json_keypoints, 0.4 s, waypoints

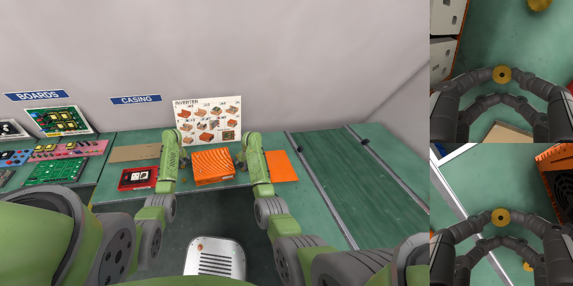R 548 -112 834, 0 0 -100, 17 99 0, 19, tips 19 -18 146, 18 17 146, -18 6 142, -18 -6 142. L 521 263 834, 0 0 -100, -65 76 0, 19, tips 18 18 146, 18 -17 146, -18 -6 142, -18 7 141. Base. Head 7 52. Camera 109 10 1603, 61 7 -79, 12 -99 0
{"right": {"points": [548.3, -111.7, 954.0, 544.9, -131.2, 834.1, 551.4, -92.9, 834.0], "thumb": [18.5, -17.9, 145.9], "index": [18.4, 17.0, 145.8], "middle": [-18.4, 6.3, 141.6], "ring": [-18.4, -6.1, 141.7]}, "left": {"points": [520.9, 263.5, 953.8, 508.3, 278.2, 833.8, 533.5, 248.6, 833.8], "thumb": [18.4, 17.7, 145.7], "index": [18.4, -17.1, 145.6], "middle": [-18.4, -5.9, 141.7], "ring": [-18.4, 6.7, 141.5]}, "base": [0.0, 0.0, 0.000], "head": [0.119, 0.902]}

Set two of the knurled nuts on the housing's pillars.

{"right": {"points": [548.0, -111.5, 962.0, 545.9, -123.8, 842.0, 550.0, -99.9, 841.9], "thumb": [18.5, -4.0, 140.9], "index": [18.4, -2.3, 138.4], "middle": [-18.4, -1.6, 138.7], "ring": [-18.4, 1.5, 138.7]}, "left": {"points": [520.6, 263.8, 961.6, 512.8, 273.1, 841.6, 528.5, 254.6, 841.6], "thumb": [18.4, 3.8, 140.9], "index": [18.4, 1.6, 138.9], "middle": [-18.4, 0.8, 138.9], "ring": [-18.4, 0.1, 139.6]}}
